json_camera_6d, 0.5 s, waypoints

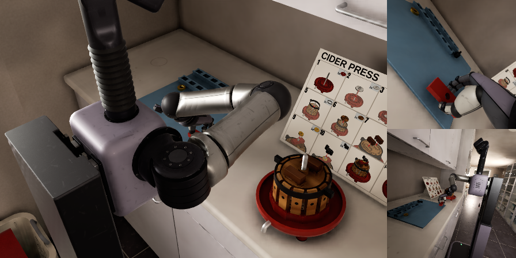R 24 24 1282, 6 78 63, 74 -46 49, 26, tips 13 19 104, 20 58 105, 5 58 105, -9 34 51. Base. Camera 868, -7 -78 -63
{"arm": {"position": [0.024, 0.024, 1.282], "rotation": [-0.669, -0.433, 0.605, 0.741, -0.457, 0.492], "gripper": 0.026, "thumb": [0.013, 0.019, 0.104], "index": [0.020, 0.058, 0.105], "middle": [0.005, 0.058, 0.105], "ring": [-0.009, 0.034, 0.051]}, "base": [0.000, 0.000, 0.000]}

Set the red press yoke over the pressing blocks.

{"arm": {"position": [0.108, 0.008, 1.214], "rotation": [-0.900, -0.223, 0.376, 0.431, -0.590, 0.682], "gripper": 0.011, "thumb": [0.014, 0.031, 0.102], "index": [0.019, 0.052, 0.104], "middle": [0.005, 0.052, 0.103], "ring": [-0.009, 0.035, 0.048]}, "base": [0.000, 0.000, 0.000]}
